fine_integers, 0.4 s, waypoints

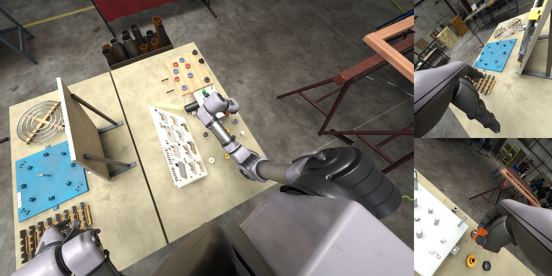R 418 -378 147, -1 0 -100, -13 -99 0, 13, tips 15 33 124, 22 60 126, 5 62 124, -12 42 56, -28 39 51. L 380 394 288, 0 0 -100, -78 -63 0, 96, tips 15 12 123, 26 -105 124, 5 -106 125, -16 -106 122, -40 -102 103. Base. Camera 199 -34 842, 24 -21 -95, -66 -75 0
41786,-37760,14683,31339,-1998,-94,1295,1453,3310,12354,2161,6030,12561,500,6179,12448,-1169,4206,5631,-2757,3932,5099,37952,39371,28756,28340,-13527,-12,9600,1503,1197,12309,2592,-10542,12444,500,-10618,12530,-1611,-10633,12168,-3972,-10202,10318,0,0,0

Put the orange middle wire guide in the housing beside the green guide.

53650,-37870,13440,31236,-2880,15,0,1938,6413,10941,1963,4140,11822,500,4637,11679,-1145,4127,5684,-2734,3940,5091,37983,39353,28733,28301,-13537,-21,9600,1501,1197,12309,2592,-10542,12444,500,-10618,12530,-1612,-10633,12168,-3972,-10202,10319,3,5,2
